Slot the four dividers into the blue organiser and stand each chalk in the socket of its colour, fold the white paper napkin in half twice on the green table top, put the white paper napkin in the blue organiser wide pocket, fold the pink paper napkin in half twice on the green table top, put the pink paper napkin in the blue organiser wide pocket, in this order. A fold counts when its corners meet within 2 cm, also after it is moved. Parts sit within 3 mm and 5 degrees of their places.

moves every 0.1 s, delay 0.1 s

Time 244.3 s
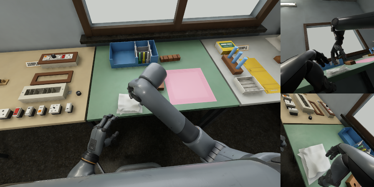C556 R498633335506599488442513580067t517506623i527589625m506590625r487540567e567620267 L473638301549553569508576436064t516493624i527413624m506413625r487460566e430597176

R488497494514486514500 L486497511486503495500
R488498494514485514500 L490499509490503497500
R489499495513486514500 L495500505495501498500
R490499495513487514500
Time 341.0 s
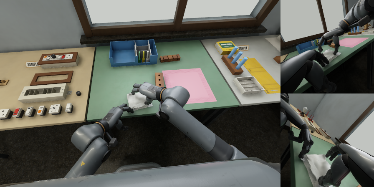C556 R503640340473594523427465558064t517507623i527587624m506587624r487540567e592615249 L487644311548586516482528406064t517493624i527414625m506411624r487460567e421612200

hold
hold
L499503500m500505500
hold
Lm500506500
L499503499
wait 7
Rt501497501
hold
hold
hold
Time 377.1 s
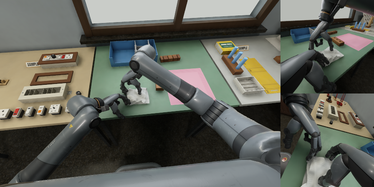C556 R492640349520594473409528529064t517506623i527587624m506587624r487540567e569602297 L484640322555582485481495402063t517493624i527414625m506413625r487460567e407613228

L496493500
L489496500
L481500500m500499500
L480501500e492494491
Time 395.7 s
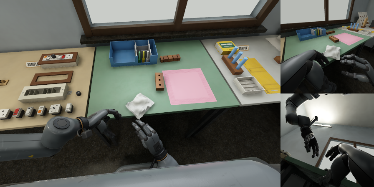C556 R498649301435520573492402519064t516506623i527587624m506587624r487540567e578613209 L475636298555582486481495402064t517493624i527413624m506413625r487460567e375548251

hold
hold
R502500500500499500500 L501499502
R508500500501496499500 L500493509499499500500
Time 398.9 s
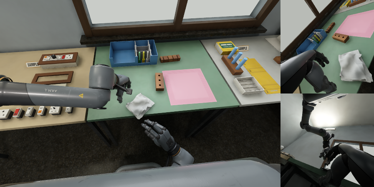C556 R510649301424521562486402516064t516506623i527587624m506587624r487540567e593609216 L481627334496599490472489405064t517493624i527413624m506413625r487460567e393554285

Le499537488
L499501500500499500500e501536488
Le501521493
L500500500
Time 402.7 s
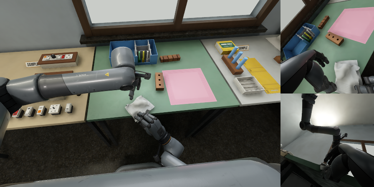C556 R500649313424520562486402515023t517526623i525565625m506565625r487540567e587616225 L492627338492595470476469408064t517493624i527413624m506413625r487460567e405571292

Rt500501500i500499500m500499500 L472499496511502497500
R501498500t501512496i499492498m500493497r500500498 L478500497509502498500
R500498500t503523491i499485495m500486494r500500497 L483500497506501498500
R500498500t503526489i499484494m500485493 L490500498503500499500
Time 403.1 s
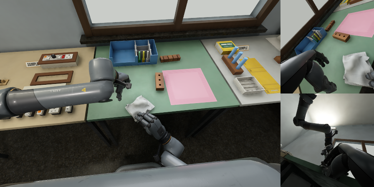C556 R501648313424520562486402515009t517534623i525559624m506558624r487540567e587615225 L480626336496599486472485405064t517493624i527413624m506413625r487460567e392570280

R500499500t503519492i499489496m500489495r500500497 L496500499501500500500
Rt502517493i499490496m500490496r500500497
Rt502514495i499491497m500491497r500500497 L501500501
R500500500t501511496i499492497m500492497r500500497
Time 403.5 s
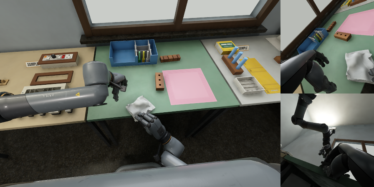C556 R500647313424520562486402515000t517539622i524555624m506555623r487540563e587615224 L477626336497599489471488405064t517493624i527413624m506413625r487460567e390569277

Rt501508498i499493498m500494498r500500497
R500500500t501505499i500495499m500495499
Rt500503499i500496499m500497499r500501498
Rt500502500
Rt500501500i500498500m500498499r500502500
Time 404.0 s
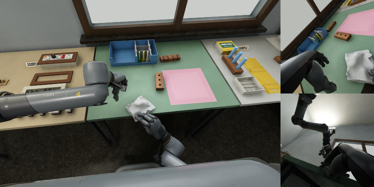C556 R501647313424520562486402515001t517537623i524554624m506554624r487541558e587615224 L477626336497599489471488405064t517493624i527413624m506413625r487460567e390569278

Rt500501500r500501501
Rt500501500i500499500r500500503
Rt500501500m500498500r500499503
Rt500500501r500499503
Rr500499503e511497511
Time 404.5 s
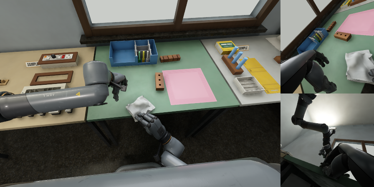C556 R501647313424521562486402515001t517536623i524553625m506554624r487541561e587615224 L477626336497599489471488405064t517493624i527413624m506413625r487460567e390569278

Rt500501500e522494523
R500500500i500499500r500500502e525492529
R500500499499499500500e523491531
R499500499r500500501e521490533
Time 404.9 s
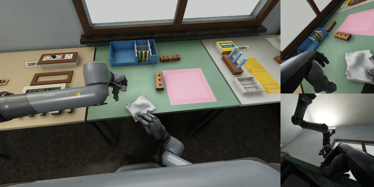C556 R501647313424520562486402515002t517535624i524553624m506553625r487540564e594613232 L477626336497599489471488405064t517493624i527413624m506413625r487460567e390570277

R499500499r500500501e518490535
R500501499500500500500e515489536
Rt500504499i500498500m500497499e511489534 L498499502501500500500
Rt501506498i500497499m500496498r500500499 L491494510503499499500
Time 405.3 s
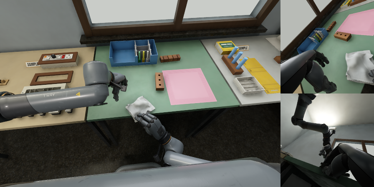C556 R501647313424520562486402515002t517535624i524553625m506553625r487540565e602608247 L477626336497599489471488405064t517493624i527413624m506413625r487460567e390570278

Rr500500497 L483489518505498499500e491489493
Ri500497499 L477486523506498498500e490487491
R500497501r500500497 L475485526507498498500e490487490
R500489502499501499500r500501498 L474485527508498498500
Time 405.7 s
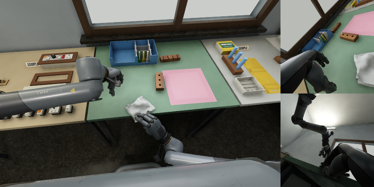C556 R501647313424520562486402515001t517535623i524552625m506553625r487540563e603607251 L471622343499600495473495404064t517493624i527413624m506413625r487460567e387566275

R500478503498502499500m500496499r500501498e511491497 L474484528509498498500
R500467504498503499500 L475484527509499498500
R501459507498504498500 L475484526510499497500
R500457512497505498500 L478487523510499497500
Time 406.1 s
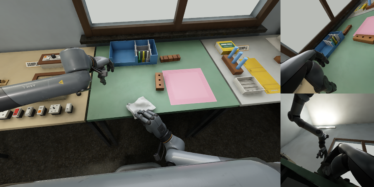C556 R501638314426523563485403517000t517535624i524552625m506551624r487541560e607604250 L460616355502600507476507403064t517493624i527413624m506413625r487460567e383562270

R500457517497507498500 L481489520509500498500
R499461523498510499500e498502486 L485491516507500499500
R499465528499512499500e490510486 L490493512506500499500
R498468531499513499500e481518484 L495497506
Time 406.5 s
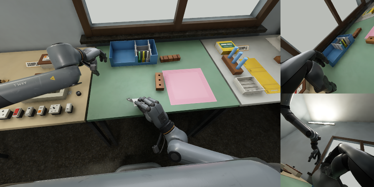C556 R501621322434527570484404523000t517535624i524552625m506551624r487541560e610601244 L452611365505598520476520405064t517493624i527413624m506413625r487460567e381561267

R499471533498513499500e474523484
R499474535499513500500e468525489 L500500500
R499477538499513500500e464525497
R498483538499512500500
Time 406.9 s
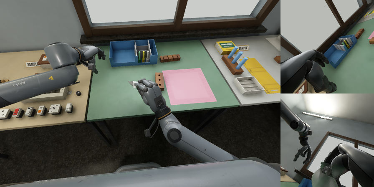C556 R500608336448529580488404527000t517535624i524552625m506551624r487541560e600610238 L451610366505597523476523406064t517493624i527413624m506413625r487460567e381561266

R498486536500511500500
R499490531500510499500
R499493523500507499500
R500496512500504500500
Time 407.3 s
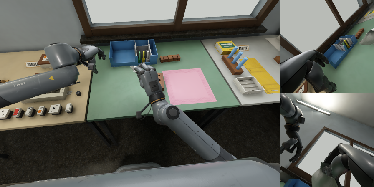C556 R500602352462530588493405529000t517535624i524552625m506551624r487541560e588617243 L451610366505597523477523406064t517493624i527413624m506413625r487460567e381561266

hold
hold
hold
hold
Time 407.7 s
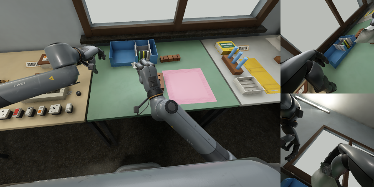C556 R500601355465530589494405529000t517535624i524552625m506551624r487541560e586618245 L451610366505597523477523406064t517493624i527413624m506413625r487460567e381561266

hold
hold
hold
hold
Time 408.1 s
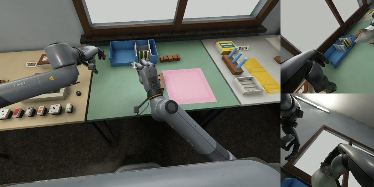C556 R500601355465530589494405529000t517535624i524552625m506551624r487541560e586618245 L451610366505597522477523406064t517493624i527413624m506413625r487460567e381561266

hold
hold
B504500503
R500500500 B515500511
B531501522
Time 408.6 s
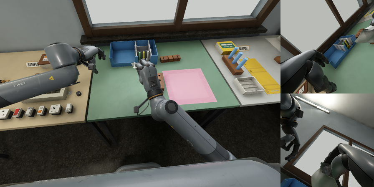C556 R500601355465529589494405529000t517535624i524552625m506551624r487541560e586618245 L451610367505597523477523406064t517493624i527413624m506413625r487460567e381561267

L498503504 B544501531
L497504505 B548501533
R498502503 B544501530
B532501523
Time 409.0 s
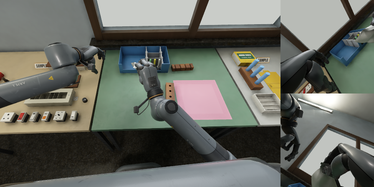C556 R500602355465530589494405530000t517535624i524552625m506551624r487541560e586618240 L451611366505597522477523405064t517493624i527413624m506413625r487460567e382561264

B515500511
R502497495 L502497496
hold
hold
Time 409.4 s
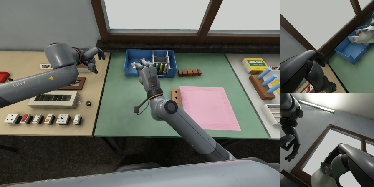C556 R500601355465530589494405529000t517535624i524552625m506551624r487541560e586618245 L451610366506597522476523406064t517493624i527413624m506413625r487460567e381561266

hold
hold
hold
hold
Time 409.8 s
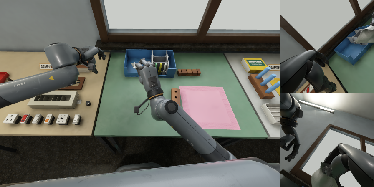C556 R500601355465530589494405529000t517535624i524552625m506551624r487541560e586618245 L451610366505597522477523406064t517493624i527413624m506413625r487460567e381561266

hold
hold
R497501514500502497500 L504502512500502500500
R495501527501505493500 L509502523500504500500
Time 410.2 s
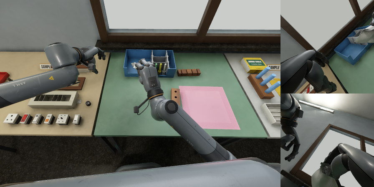C556 R500601355465530589493405529000t517535624i524552625m506551624r487541560e586618245 L451610367505597522476523406064t517493624i527413624m506413625r487460567e381561266

R494501536501506491500 L512503530500505500500
R493502538501506491500 L512504532500506500500
R493503537501506491500 L512503532500506500500
R493505536501506490500 L512502531501505500500
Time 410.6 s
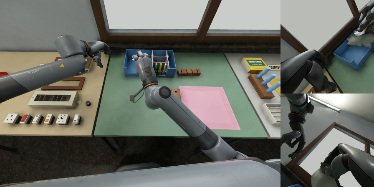C556 R497602371477532592484405528000t517535624i524552625m506551624r487541560e581619258 L456612379507597522468523408064t517493624i527413624m506413625r487460567e387563275

R494508536500505489500 L512502531501505499500
R495511536499505489500 L512503532501506499500
R496513535498504488500 L511503530501505500500
R496516533498503488500 L510502526500504500500
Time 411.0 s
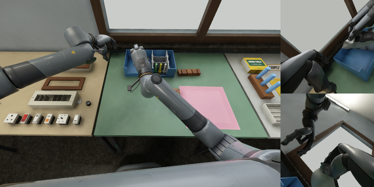C556 R495606387490534593471409530000t517535624i524552625m506551624r487541560e575616271 L461613393510597521461524411064t517493624i527413624m506413625r487460567e395564286

R497519527498503490500 L508502520500504500500e517494516
R497521519497503492500 L506500515501503500500
R498519510497502495500 L503500507
R499515504498501497500 L501500502
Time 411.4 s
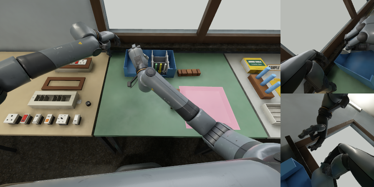C556 R494614397499538592460415535000t517535624i524552625m506551624r487541560e571613281 L464614401511597521456523413064t517493624i527413624m506413625r487460567e403562293

R500509500
hold
hold
hold
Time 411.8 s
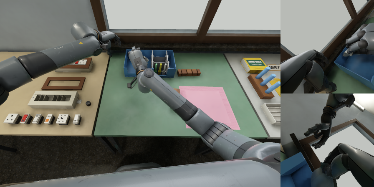C556 R494618398500539592459416536000t517535624i524552625m506551624r487541560e569613281 L464614402511597521457524413064t517493624i527413624m506413625r487460567e403563294

hold
R500508500497501500500
R500517500494503501500
R498520499490505502500
R496520497486506503500
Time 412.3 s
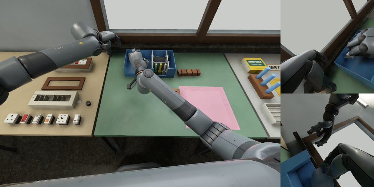C556 R495623398503545589461418542000t517535624i524552625m506551624r487541560e568613281 L464614402511597521457524413064t517493624i527413624m506413625r487460567e403563293

R494517496484507504500
R494516496483507505500
R495512497483506506500
R496509498483506507500
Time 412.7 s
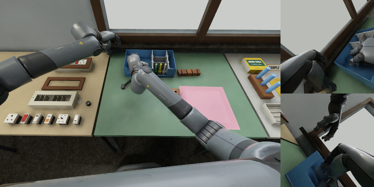C556 R493631396508565576472428564000t517535624i524552625m506551624r487541560e564613283 L464614402511597521457524413064t517493624i527413624m506413625r487460567e403563294

R497508499482506507500
R498507500483506507500e488497507
R498507500485505506500
R498506500487504505500
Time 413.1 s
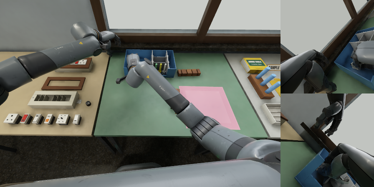C556 R491635395506582557485445582000t517535624i524552625m506551624r487541560e560612286 L464614402511597521457524413064t517493624i527413624m506413625r487460567e403563293

R499502500492502503500
R500501499
hold
hold
hold
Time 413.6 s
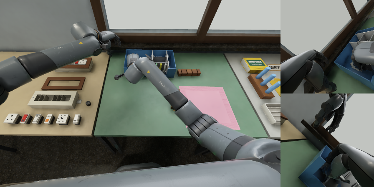C556 R491636394504587548489452587000t517535624i524552625m506551624r487541560e558611287 L464614402511597521457524413064t517493624i527413624m506413625r487460567e403563294

hold
R501500501
hold
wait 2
R501496500506499498500
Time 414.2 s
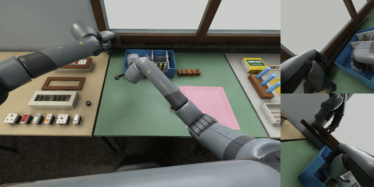C556 R491636394504587548489452587000t517535624i524552625m506551624r487541560e558610287 L464614402511597521457524413064t517493624i527413624m506413625r487460567e403563293

R502492500512497497500
R503491500515495495500
R503491500516495495500
R503489501516495495500
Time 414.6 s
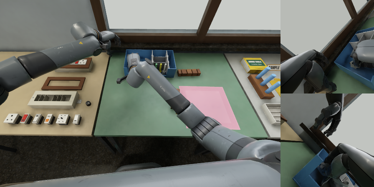C556 R492633395506578563482439577000t517535624i524552625m506551624r487541560e561612285 L464614402511597521457524413064t517493624i527413624m506413625r487460567e403563294

R503488501516494495500
R504486502517493495500
R506484502517493496500
R508479503516493497500
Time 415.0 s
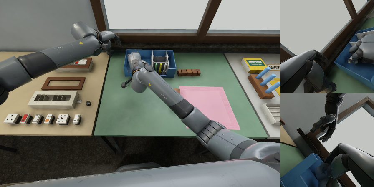C556 R493627397504560580470424558000t517535624i524552625m506551624r487541560e565613282 L464614402511597521457524413064t517493624i527413624m506413625r487460567e403563293

R510475505516492498500
R512476508514491499500
R514478511511491499500e511499499
R514483511508493500500e508498500
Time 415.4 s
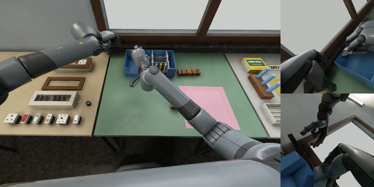C556 R497616400495541591462415536000t517535624i524552625m506551624r487541560e571613281 L464614402511597521457524413064t517493624i527413624m506413625r487460567e403563294

R511489508505495500500e506498501
R507494505502497500500
hold
R500499500
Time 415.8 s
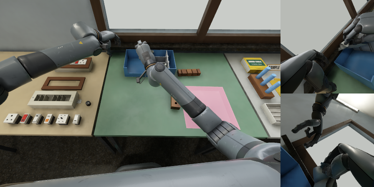C556 R501612403488536593460413529000t517535624i524552625m506551624r487541560e574612281 L464614402511597521457524413064t517493624i527413624m506413625r487460567e403563293

hold
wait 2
R500501500
R498507498501502500500
R495514495502503500500
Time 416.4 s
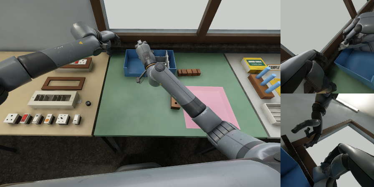C556 R501612403489536593460413529000t517535624i524552625m506551624r487541560e574612281 L464614402511597521457524413064t517493624i527413624m506413625r487460567e403563293

R491518492501504500500
R488518490500505500500
R487515489500505500500
R487514488498505500500
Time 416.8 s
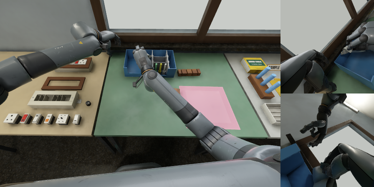C556 R498618400494535594462413530000t517535624i524552625m506551624r487541560e568615277 L464614402511597521457524413064t517493624i527413624m506413625r487460567e403563293

R486514487496506500500e489503495
R486513487495507501500e492501499
R488513489491507502500e493499502
R490513491488508504500e493499504
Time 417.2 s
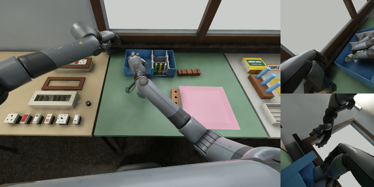C556 R492625394502539592465414537000t517535624i524552625m506551624r487541560e563617275 L464614402511597521457524413064t517493624i527413624m506413625r487460567e403563294

R492511493487508505500e495497508
R494510495488507504500e497496509
R497505498493503502500e499497506 L500499500
R499502499497501501500e500499502
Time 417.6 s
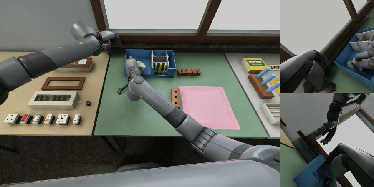C556 R489630391509554583475420555000t517535624i524552625m506551624r487541560e560616278 L464614402511597521457524413064t517493624i527413624m506413625r487460567e403563294

hold
hold
R504500505500500502500e504497506
R508501510499501504500e506495508
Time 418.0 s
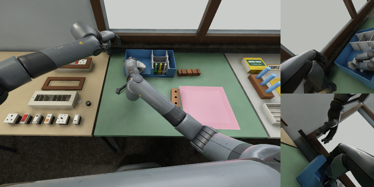C556 R489631391509557582476421557000t517535624i524552625m506551624r487541560e560616278 L464614402511597521457524413064t517493624i527413624m506413625r487460567e403563294

R511502511498501506500
R511503510497501508500
R509503510495501510500
R509503510494501511500
